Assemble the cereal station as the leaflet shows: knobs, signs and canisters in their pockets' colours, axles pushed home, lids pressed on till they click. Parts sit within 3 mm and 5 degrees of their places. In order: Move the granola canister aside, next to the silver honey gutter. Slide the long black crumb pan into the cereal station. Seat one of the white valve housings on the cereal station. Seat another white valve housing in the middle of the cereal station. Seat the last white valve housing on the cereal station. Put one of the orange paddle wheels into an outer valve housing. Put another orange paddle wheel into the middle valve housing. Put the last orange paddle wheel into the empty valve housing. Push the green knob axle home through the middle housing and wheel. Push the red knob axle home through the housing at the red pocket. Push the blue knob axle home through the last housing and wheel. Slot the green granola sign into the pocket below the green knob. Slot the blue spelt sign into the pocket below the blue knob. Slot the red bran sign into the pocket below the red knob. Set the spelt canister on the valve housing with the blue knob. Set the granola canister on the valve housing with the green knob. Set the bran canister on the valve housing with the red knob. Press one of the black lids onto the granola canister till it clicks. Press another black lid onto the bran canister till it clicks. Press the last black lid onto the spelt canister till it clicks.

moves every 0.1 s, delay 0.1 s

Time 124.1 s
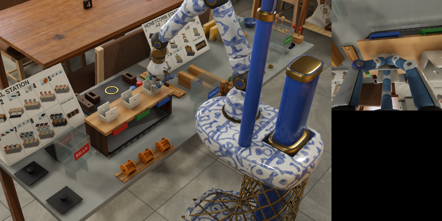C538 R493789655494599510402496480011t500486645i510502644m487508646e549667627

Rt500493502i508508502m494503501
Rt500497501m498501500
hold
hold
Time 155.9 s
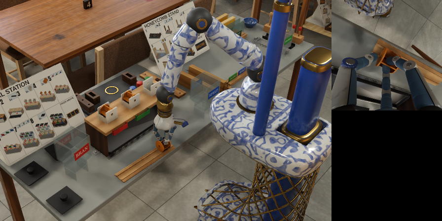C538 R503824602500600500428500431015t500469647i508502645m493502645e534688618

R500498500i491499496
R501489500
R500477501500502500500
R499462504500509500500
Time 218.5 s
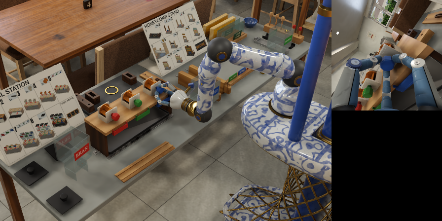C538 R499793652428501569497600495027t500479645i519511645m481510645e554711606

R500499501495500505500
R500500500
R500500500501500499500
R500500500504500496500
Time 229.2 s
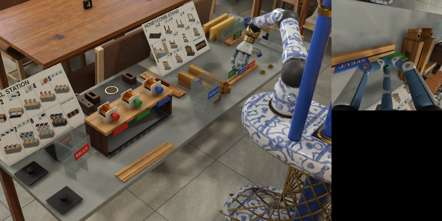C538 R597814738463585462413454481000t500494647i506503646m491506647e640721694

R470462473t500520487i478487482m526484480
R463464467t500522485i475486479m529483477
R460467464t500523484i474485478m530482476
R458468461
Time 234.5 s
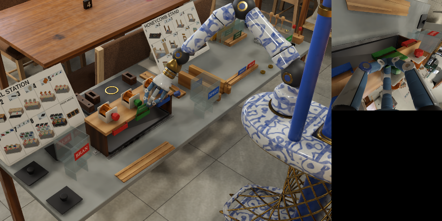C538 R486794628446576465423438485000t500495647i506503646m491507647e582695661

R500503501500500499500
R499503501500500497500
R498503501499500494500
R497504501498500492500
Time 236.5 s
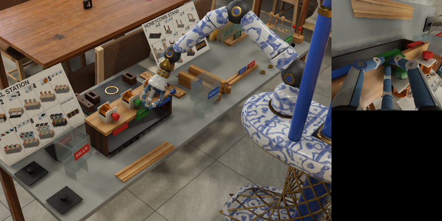C538 R484798628458582462414450487019t500482647i514508646m484510646e576697656

Rm493501500
Rt500502500
hold
Rm498499500
Rm499499501
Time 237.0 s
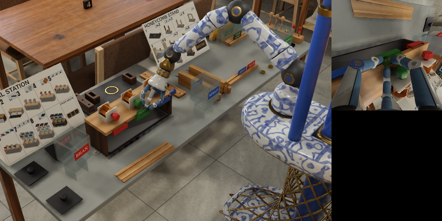C538 R484797628458582462414450487023t500483646i515509646m480512646e576696656

R501499501t500496500i503502500m496500501
R505492504
R510482509501500499500
R516470514506500494500m501500500
R521463517511500488500m504499500
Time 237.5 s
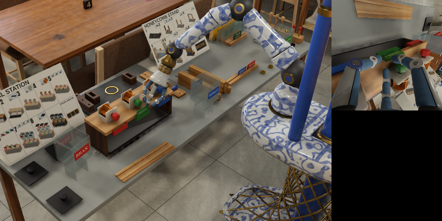C538 R488791632461585465413453485030t500479646i518511646m476512647e580690654

R525459522518499481500m505499500
R529459527524499475500
R531462531527499472500
R533470533528499471500
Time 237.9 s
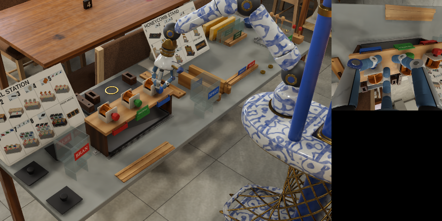C538 R501775644490599493404488474027t500479646i518511646m481511647e581679636

R536480537528500471500
R538489540527500471500
R540497542524499474500
R542502543519499480500
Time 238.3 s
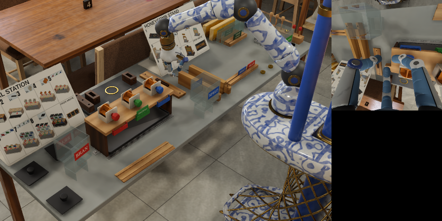C538 R517769661527592529409534477027t500479646i518511646m481511647e575681629

R544506544512500488500
R544508544
R545511544502500498500
R545513543
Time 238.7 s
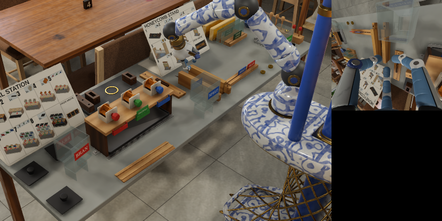C538 R536773681536585538413545481027t500479646i518511646m481511647e580678632

R544515542500500499500
R545517542
R543518540
R542520540
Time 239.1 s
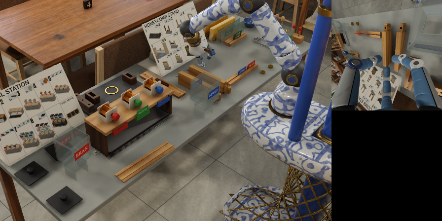C538 R554780699536585538413546481027t500479646i518511646m481511647e586676639

R542523539
R543525540
R542526539
R541527537
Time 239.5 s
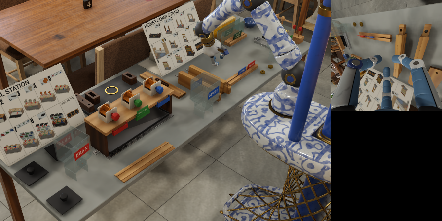C538 R572790716536585538413546481027t500479646i518511646m481511647e588679649

R541529537
R540530536
R537529534
R534527531
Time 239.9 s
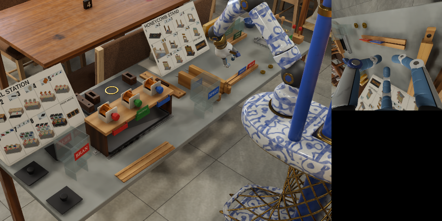C538 R589803731536585538413546481027t500479646i518511646m481511647e589687660

R528523525
R521521519
R512519512
R505517505500499500500
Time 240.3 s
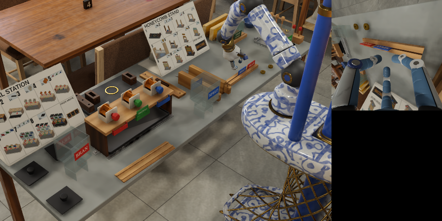C538 R598813740536585538413546481027t500479646i518511646m481511647e590694668

R501510501
hold
R500500500
hold
R501501501
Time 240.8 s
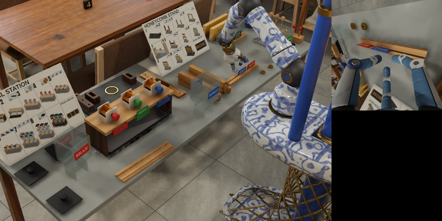C538 R598815740536585538413546480027t500479646i518511646m481511647e590696669

R505508503
R510516507
R512521509
R512522510
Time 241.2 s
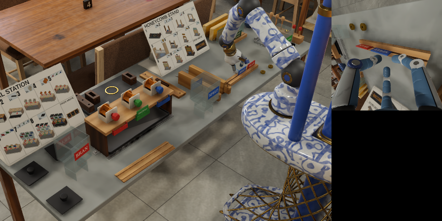C538 R601820742536585538413546480027t500479646i518511646m481511647e589701672

R510520508
R507515507
R504509504
hold
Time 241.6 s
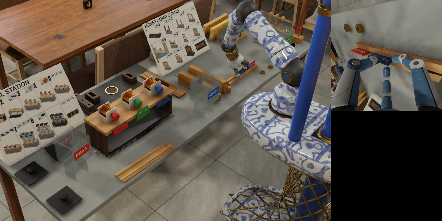C538 R605828746536585538413546480027t500479646i518511646m481511647e589707676

hold
hold
R500500500500501500500t500504500i497497500m504498500
hold
Rt500504500i496498500m505497500
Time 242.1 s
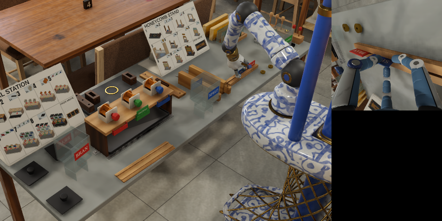C538 R605828746536585538413546481024t500480646i517510646m483510647e589707676

Rt500504500i496498500m505497500
Rt500504500i496498500m505497500
Rt500504500i496498500m505497500
Rt500504500i496498500m505497500
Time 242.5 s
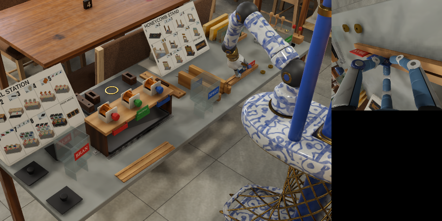C538 R605828746536585538413546481013t500485646i513507646m488507647e589707676

Rt500504500i496498500m505497500
Rt500504500i496497500m501499499
Rt500507496i490494494m512493493
Rt500515491i480489486m522488484
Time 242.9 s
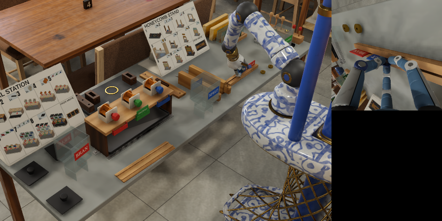C538 R605828746536585538413546481007t500489647i510505647m490506648e589707676

Rt500520486i474487479m530483475
Rt500518488i478491483
Rt500518489i477489481m528482476
Ri477489482
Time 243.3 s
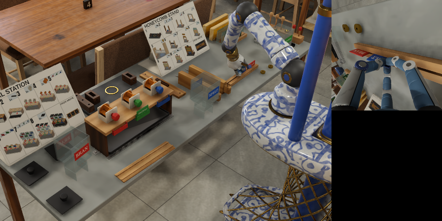C538 R605828746536585538413546481000t500492644i506501644m492506646e589707676

hold
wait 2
R500489500
R500477499
R497466496
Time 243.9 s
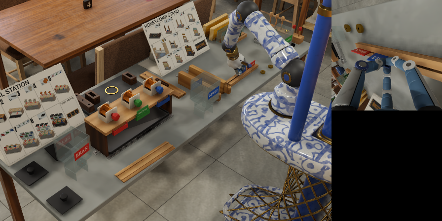C538 R605823746536585538413546481000t500492644i507500643m493506646e591703675

R493461493t500519488m527482477
R484462485
R475466477
R467469469
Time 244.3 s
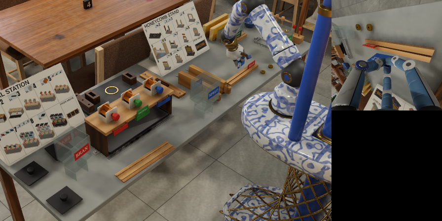C538 R599808740536585539413545481000t500492644i507500643m493506646e592691667

R462471464
R460473462
R458473461
R457474460500500500500
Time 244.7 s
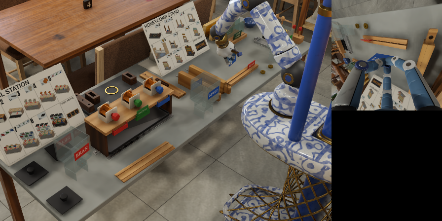C538 R582796724536585539413546481000t500492644i507500643m493506646e590682654

R457476460
R457477460
R456478459
R457480459
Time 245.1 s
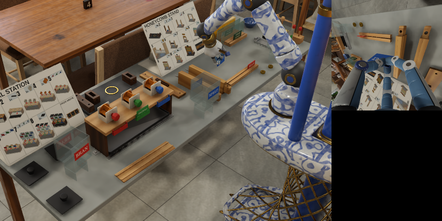C538 R565786707536585539413546481000t500492644i507500643m493506646e587677643

R456481458
R455483458
R455485458
R455487457
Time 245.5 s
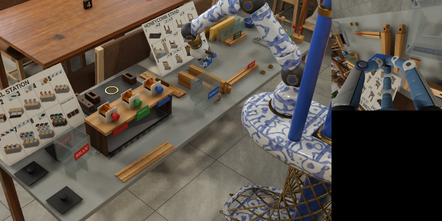C538 R546778688536585539413546481000t500492644i507500643m493506646e583677635

R455489457
R456492458500499500500
R455494458500498500500
R455498457501498501500
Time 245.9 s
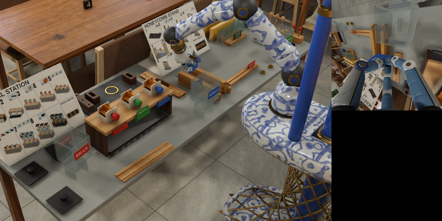C538 R528774670536585539414546479000t500492644i507500643m493506646e575682628

R456501457502498502500
R456504457502498503500
R458506459502498503500
R464510464502499503500
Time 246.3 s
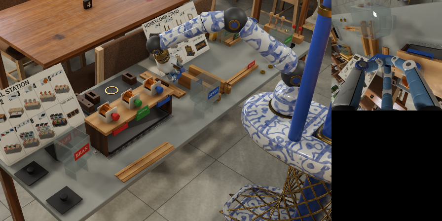C538 R509776651532585542413544478000t500492644i507500643m493506646e565692620

R470514470502499503500
R479520480
R486525488
R493525494
